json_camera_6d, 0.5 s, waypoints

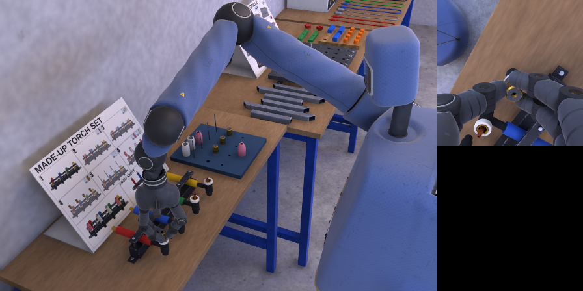R -148 235 1259, 5 81 58, -100 7 -1, 4, tips 0 -14 176, 15 7 175, -15 17 179. Base. Camera 998, -5 -81 -58
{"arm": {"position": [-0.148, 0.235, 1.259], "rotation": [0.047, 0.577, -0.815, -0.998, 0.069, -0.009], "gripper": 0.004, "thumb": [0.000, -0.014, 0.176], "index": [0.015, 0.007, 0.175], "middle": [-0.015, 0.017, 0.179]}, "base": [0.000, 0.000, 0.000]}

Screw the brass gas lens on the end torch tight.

{"arm": {"position": [-0.149, 0.234, 1.260], "rotation": [0.045, 0.578, -0.814, -0.998, 0.068, -0.007], "gripper": 0.010, "thumb": [0.000, -0.018, 0.176], "index": [0.015, 0.010, 0.175], "middle": [-0.015, 0.020, 0.178]}, "base": [0.000, 0.000, 0.000]}
